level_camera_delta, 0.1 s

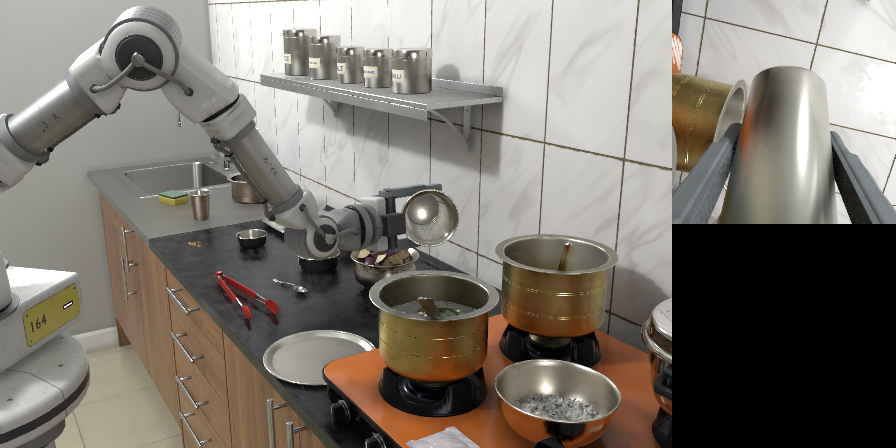R 152 328 1117, 80 5 60, -4 -99 13, 68. Camera 599, -1 29 96, 100 3 0

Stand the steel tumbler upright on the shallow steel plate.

R493501511480498500490
